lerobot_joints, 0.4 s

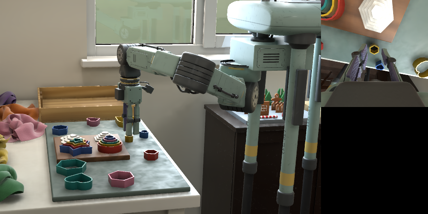R joints -52 108 77 128 -112 -88 -92, 569 -99 63, 0 0 -100, 25 -97 0, 39. Torso joints 618. Base. Camera 872 1527 547, -24 -94 -24, -97 24 2
{"j1.pos": -52.3, "j2.pos": 108.5, "j3.pos": 77.4, "j4.pos": 128.5, "j5.pos": -112.1, "j6.pos": -87.8, "j7.pos": -92.3, "grip.pos": 32, "t1.pos": 618.0, "forward.pos": 0.0, "left.pos": 0.0, "turn_left.pos": 0.0}

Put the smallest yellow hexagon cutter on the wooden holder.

{"j1.pos": -51.9, "j2.pos": 107.0, "j3.pos": 80.3, "j4.pos": 129.7, "j5.pos": -109.2, "j6.pos": -86.2, "j7.pos": -93.1, "grip.pos": 17, "t1.pos": 618.0, "forward.pos": 0.0, "left.pos": 0.0, "turn_left.pos": 0.0}
